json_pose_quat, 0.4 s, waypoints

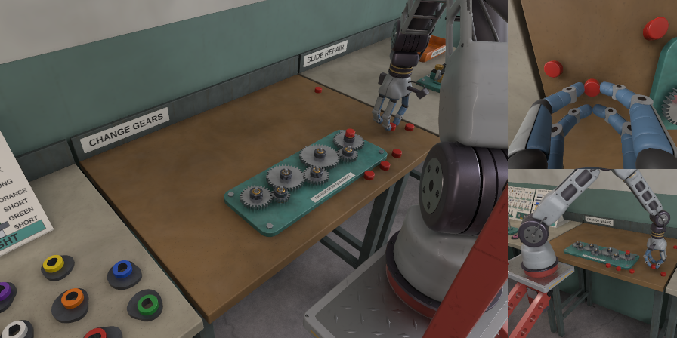R 644 -435 31, 1 0 -100, -2 100 0, 20, tips 19 -18 146, 18 18 146, -18 8 143, -18 -8 143. Base. Camera 169 477 608, 60 -50 -62, -64 -76 0
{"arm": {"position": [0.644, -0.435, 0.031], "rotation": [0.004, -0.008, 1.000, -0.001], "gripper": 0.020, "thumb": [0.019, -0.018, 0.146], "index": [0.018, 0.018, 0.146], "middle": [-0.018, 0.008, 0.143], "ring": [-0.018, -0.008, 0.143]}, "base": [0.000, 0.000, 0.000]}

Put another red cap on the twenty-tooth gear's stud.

{"arm": {"position": [0.642, -0.361, 0.080], "gripper": 0.005, "thumb": [0.019, -0.009, 0.143], "index": [0.018, 0.007, 0.143], "middle": [-0.018, 0.005, 0.142], "ring": [-0.018, -0.006, 0.142]}}
